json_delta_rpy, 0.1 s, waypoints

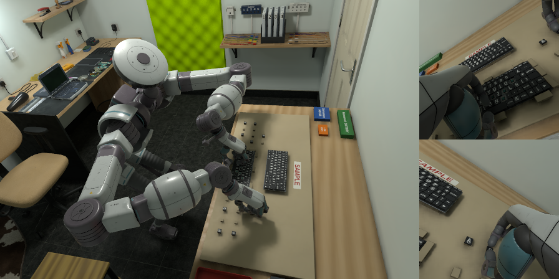R 704 -422 21, 0 0 -100, 99 -13 0, 0, tips 24 43 133, 27 72 136, 9 54 85. L 596 -165 29, -7 -1 -100, -100 -6 7, 5, tips 24 -40 133, 26 -77 136, 9 -54 90. Camera 780 -1047 964, -24 72 -65, 97 21 -11

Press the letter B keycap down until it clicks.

{"right": {"position": {"x": 0.2, "y": 0.2, "z": 0.3}, "rotation": {"roll": 0.0, "pitch": 0.3, "yaw": 0.4}, "thumb": {"thumb_x": 0.8, "thumb_y": 5.0, "thumb_z": -1.9}, "index": {"index_x": 0.7, "index_y": -4.8, "index_z": -2.2}, "middle": {"middle_x": 0.0, "middle_y": 0.0, "middle_z": -4.0}}, "left": {"position": {"x": 0.6, "y": 0.0, "z": -0.1}, "rotation": {"roll": 0.1, "pitch": 0.1, "yaw": 0.0}, "thumb": {"thumb_x": 0.2, "thumb_y": -0.6, "thumb_z": 0.0}, "index": {"index_x": -0.1, "index_y": -0.1, "index_z": 0.2}, "middle": {"middle_x": 0.0, "middle_y": 0.0, "middle_z": 3.0}}}
